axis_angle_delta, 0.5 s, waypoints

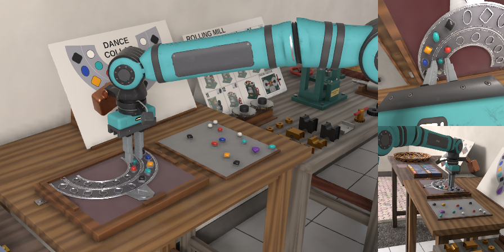R 850 238 868, 0 0 -100, 33 95 0, 19. Camera 255 1126 1450, 40 -81 -43, -89 -45 1

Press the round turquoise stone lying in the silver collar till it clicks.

position: 0.0 0.0 0.5; rotation: 0.93 0.37 -0.03 0.4; gripper: 0.0
